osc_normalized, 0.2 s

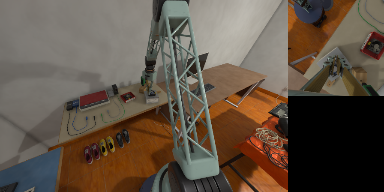R 783 -263 159, 0 0 -100, 88 47 0, 8. Camera 56 171 796, 68 -35 -64, -46 -89 0

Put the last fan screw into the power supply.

[-0.001, 0.001, -0.031, 0.000, 0.000, 0.000, 1.00]
